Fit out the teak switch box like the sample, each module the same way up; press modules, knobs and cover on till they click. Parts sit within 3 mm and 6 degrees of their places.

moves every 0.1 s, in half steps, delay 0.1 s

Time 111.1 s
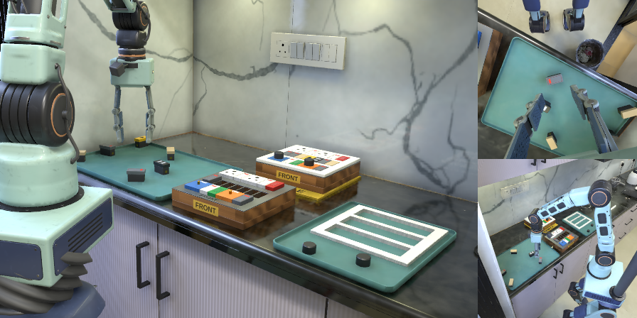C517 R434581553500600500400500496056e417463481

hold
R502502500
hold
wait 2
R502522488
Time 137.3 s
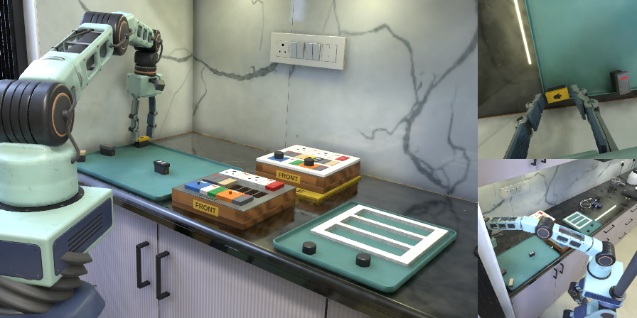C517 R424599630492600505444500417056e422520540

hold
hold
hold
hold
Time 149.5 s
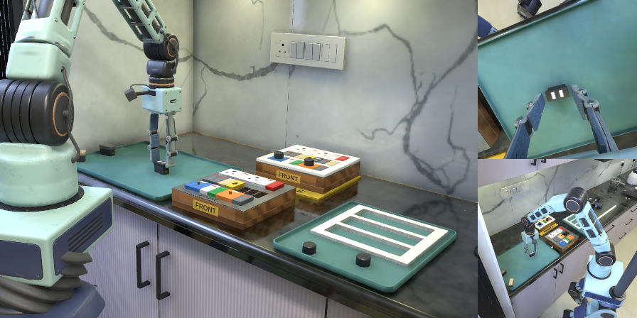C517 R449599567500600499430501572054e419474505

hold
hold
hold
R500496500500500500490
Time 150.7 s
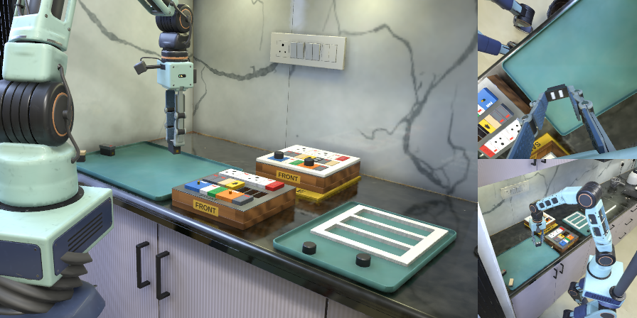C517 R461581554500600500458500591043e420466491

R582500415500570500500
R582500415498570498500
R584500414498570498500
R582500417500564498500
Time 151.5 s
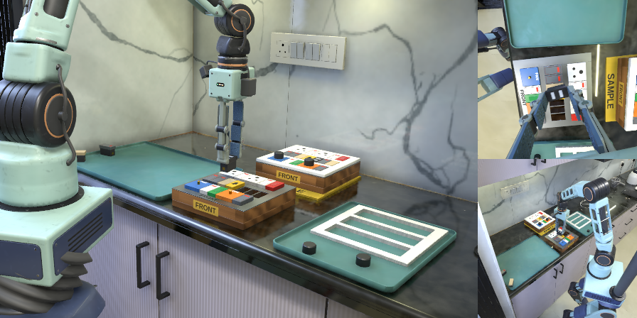C517 R495581518499600501551500586043e428465484

R527500472
R509500491500504500500
hold
hold
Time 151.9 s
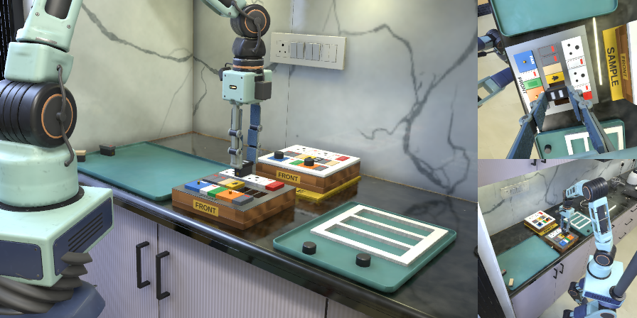C517 R501581511500600500561500579043e431466485

hold
hold
R500512500
R502522500
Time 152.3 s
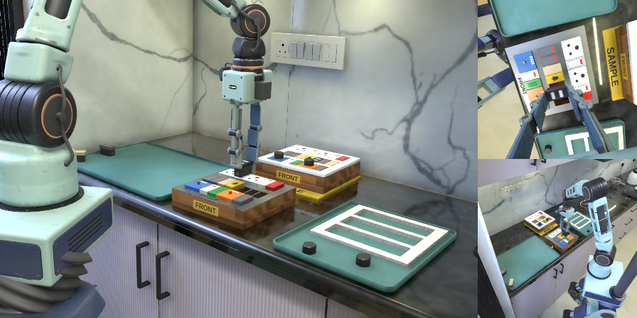C517 R501581512500600500561500579043e431466485

R502526500498498500500
R500524500
R500522500
R500520500
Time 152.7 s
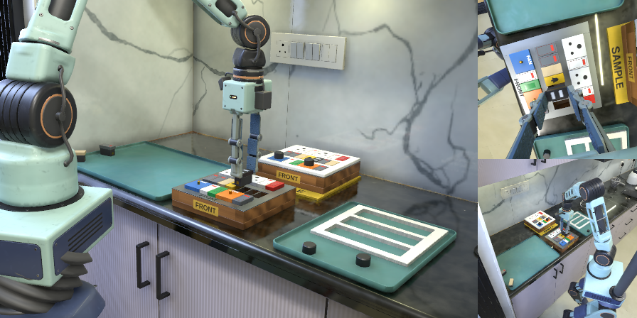C517 R501587512500600499561501580043e433467488

R500518500
R500518500
R500522500
R500526500
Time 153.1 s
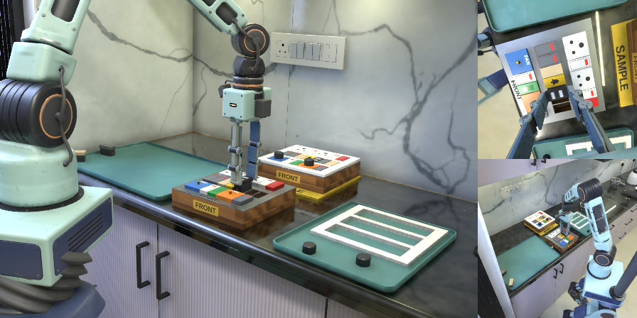C517 R502591511499600499561501579043e434468490

R500518500
hold
R500502500
R500498500
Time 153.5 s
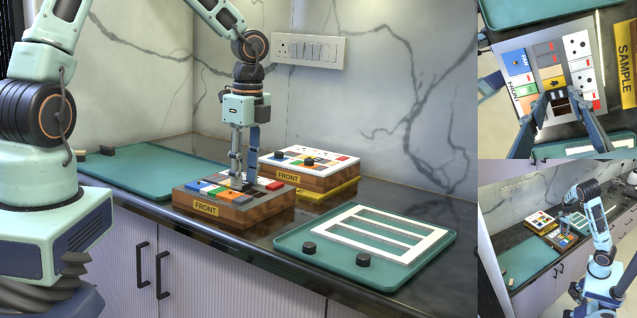C517 R501593511500600499561501580043e435469491

hold
hold
hold
R500498500500500500510
R500498500500500500508
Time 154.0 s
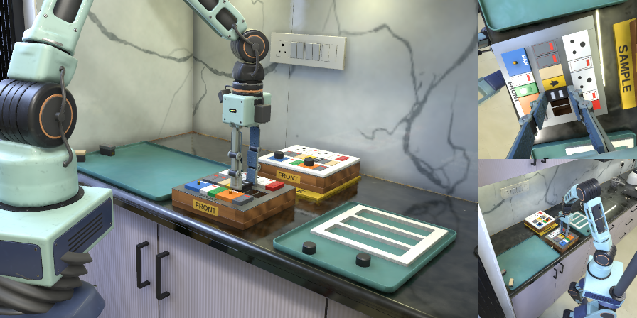C517 R501593511500600499561501580044e435469491

hold
hold
R500498500
R498492502
R496488503
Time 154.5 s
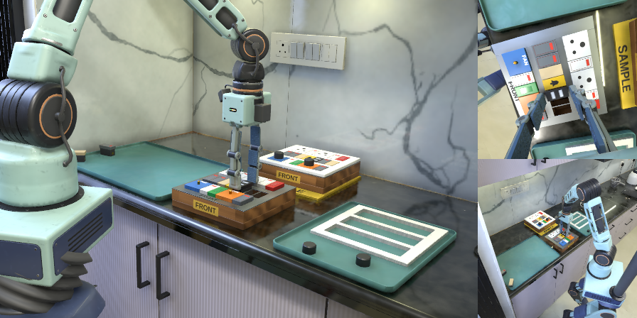C517 R501592511500600499561501580051e435469491

R498490502
R500496500
hold
hold
R500500500500500500463
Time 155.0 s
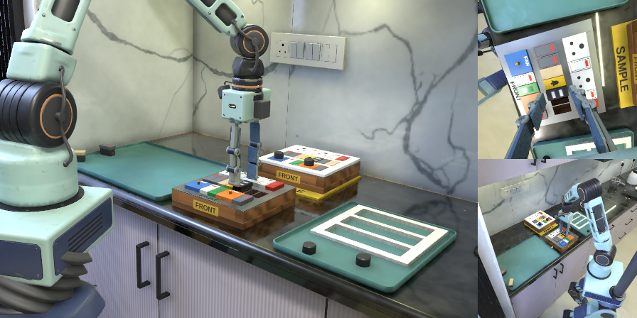C517 R501591512500600499561501579051e434468490

hold
hold
hold
hold
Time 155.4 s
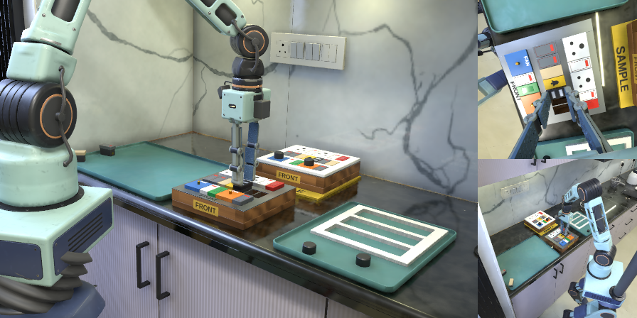C517 R501591512500600499561501579024e434468490

hold
R500506500
R500514500
R500520500
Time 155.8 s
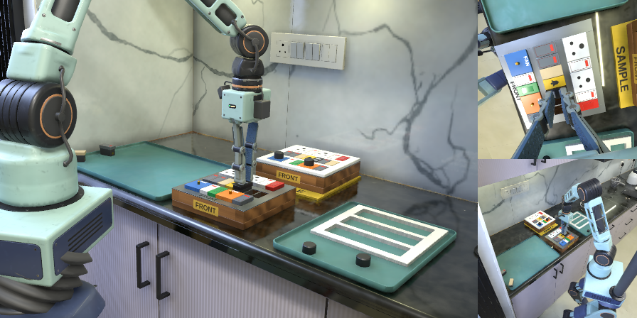C517 R501591512500600499561501580014e434469490

R498520500
R498528500
R498532500
R498532500
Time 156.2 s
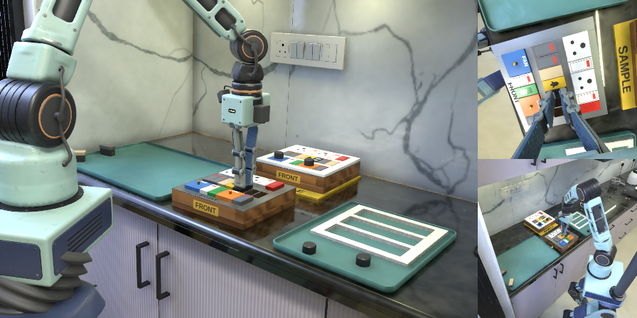C517 R501593512500600499561500580014e435469491

R498536500
R498534500
R498526500
R498516500
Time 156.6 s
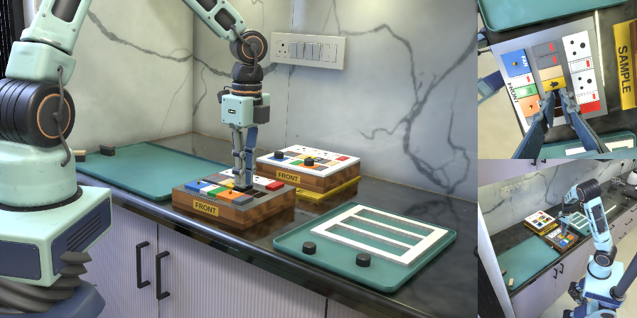C517 R501593512500600500561500580014e436469491

R498506500
R498502500
R498500500
hold
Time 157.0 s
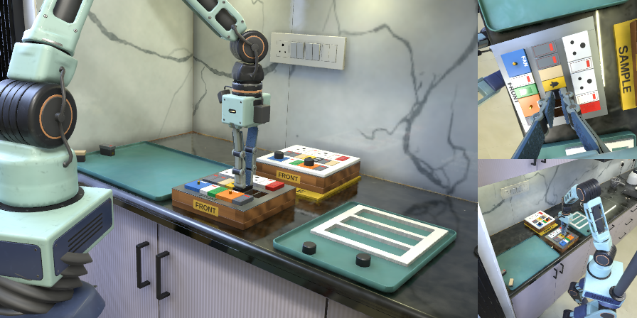C517 R501593512500600499561501580014e435469491

hold
hold
R497468504500496500540
R486440514500490500540
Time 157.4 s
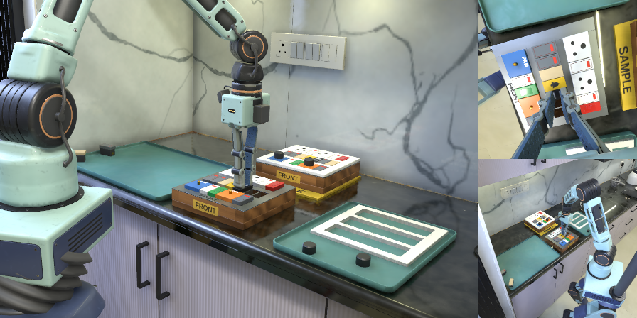C517 R501593512499600499560501580014e435469491

R459440540500480500540
R432458567500470500538
R414478586500462500500
R411492588500458500500
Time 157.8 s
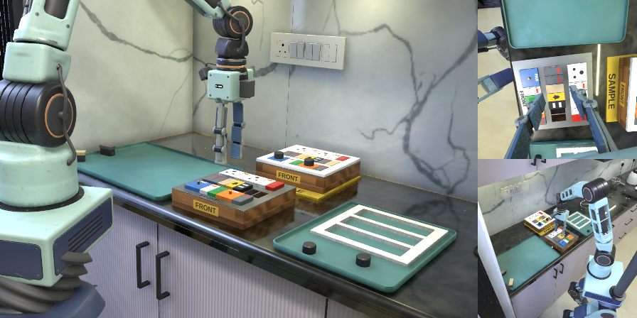C517 R490581523500600499545500589061e427465485

R411500590500454502500
R407500595500450502500
R407502593500448502500
R407502593500446502500
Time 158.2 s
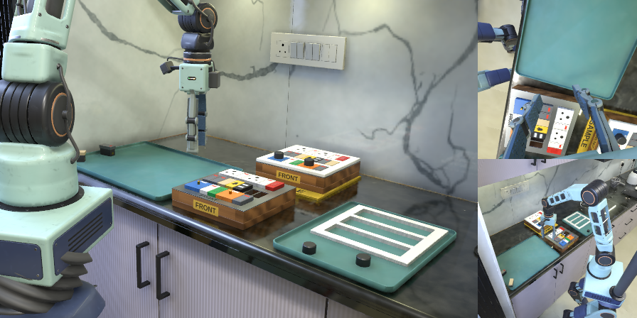C517 R471581543500600499511501599064e421465486

R407500593500444502500
R409500593502444500500
R409500593502444500500
R407500593502446502500e474524546
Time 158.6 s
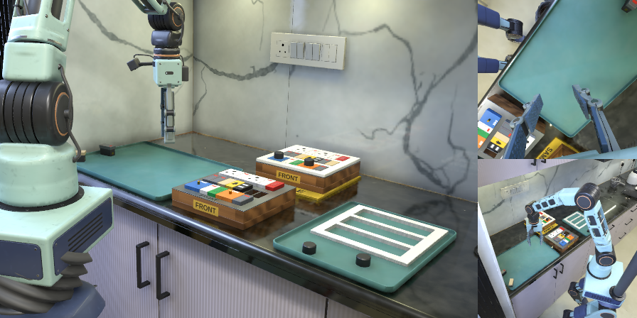C517 R451581563501600499469502595064e417467493

R411500590502448502500
R407500593502448502500
R411500592502452502500
R411502590502456502500
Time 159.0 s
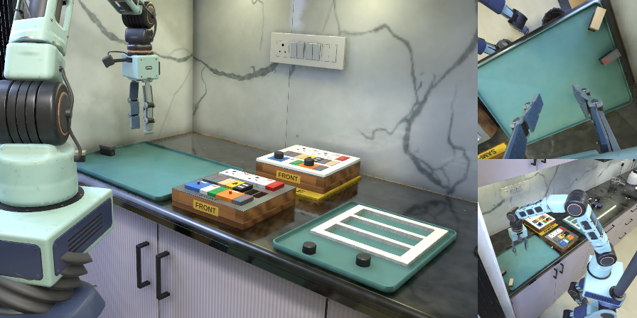C517 R430581583500600499435501576064e412473504

R414500586502460500500
R423500577502468500500
R432500567502474502500
R448502553502480502500
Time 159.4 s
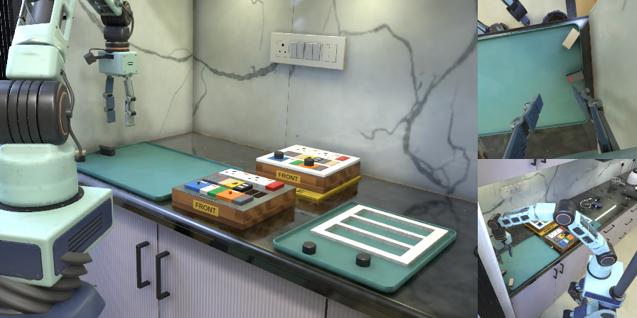C517 R413581601500600499416501555064e407483516

R472500530
R489500509
hold
R502500500500500500500
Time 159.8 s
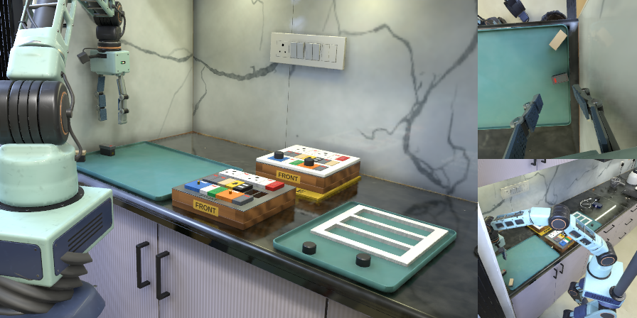C517 R407581607500600500413500549064e405489522

hold
hold
R493522491
R484546484
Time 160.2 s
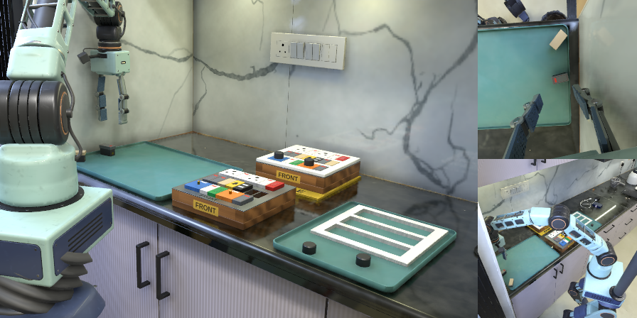C517 R407581607500600500413500549064e405489522

R484556486
R491554491500502500500
R495548495
R498540498
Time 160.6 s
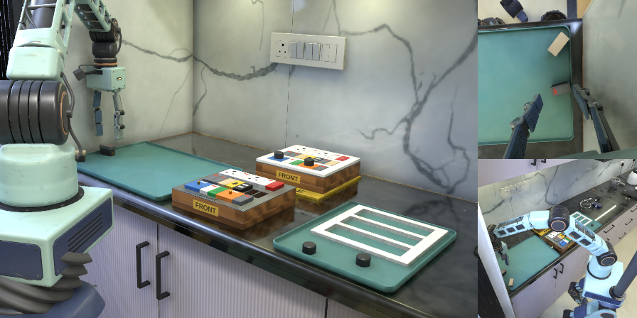C517 R404593604500600500413500550064e403490522

R500530500
R500520502
R500508500
hold
